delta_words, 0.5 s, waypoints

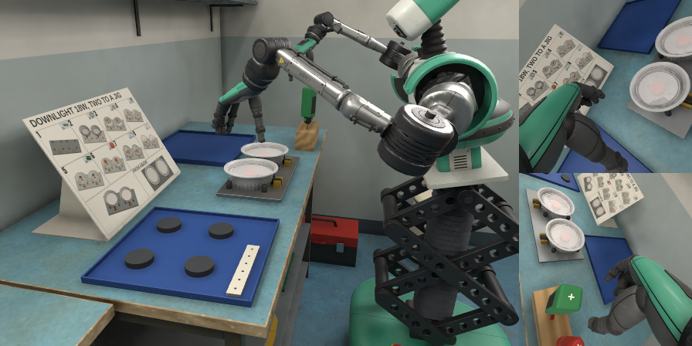R 149 188 1464, -2 100 1, -85 -1 -52, 44, tips 15 6 124, 15 87 126, 6 44 75, -10 40 66, -21 39 59. L -38 248 904, 1 100 0, 72 -1 -69, 96, tips 15 12 123, 21 -106 124, 4 -106 125, -12 -107 122, -28 -103 103. Base. Camera 1229, 0 36 93, 100 0 0

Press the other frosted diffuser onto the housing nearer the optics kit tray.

R right 31 up 3 near 23 ccw 19t500500500i500500500m500500500r500500500l500500500 L close 1t500500500i500501500m500500500r500500500l500499500
